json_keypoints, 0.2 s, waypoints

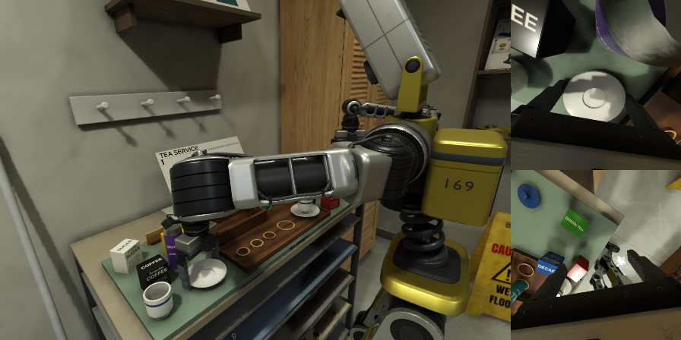R 289 -369 197, 0 0 -100, -81 -58 0, 110. L 437 324 36, 0 0 -100, 12 -99 0, 107. Base. Camera -40 685 501, 58 -75 -31, -80 -60 -4
{"right": {"points": [289.0, -368.6, 316.7, 341.8, -331.4, 196.6, 236.4, -407.0, 196.9]}, "left": {"points": [437.3, 324.7, 156.2, 444.9, 261.7, 36.3, 429.3, 387.3, 36.0]}, "base": [0.0, 0.0, 0.000]}

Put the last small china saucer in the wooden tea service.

{"right": {"points": [289.0, -368.5, 316.8, 341.8, -331.3, 196.6, 236.4, -406.9, 196.9]}, "left": {"points": [434.4, 306.2, 184.4, 441.5, 245.9, 64.5, 426.6, 366.0, 64.4]}, "base": [0.4, -0.1, 0.000]}
